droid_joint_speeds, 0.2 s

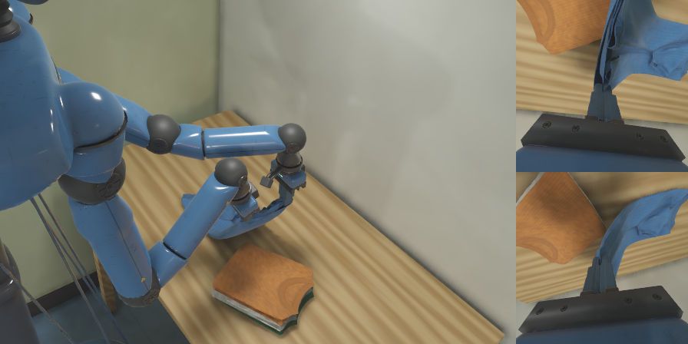R joints -8 4 125 6 -107 13, 489 -136 1021, 35 15 -92, 0 99 16, 3. L joints -35 55 41 -5 -94 34, 624 -137 1018, 9 5 -99, 0 100 5, 4. Torso joints 754. Base. Camera -149 -930 2016, 50 59 -64, 80 -60 6

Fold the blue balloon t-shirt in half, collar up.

[-0.01, 0.00, 0.00, -0.01, 0.00, 0.01, 1.00, 0.01, -0.02, 0.04, 0.00, -0.02, -0.01, 1.00, 0.000, 0.000, 0.005, 0.00]
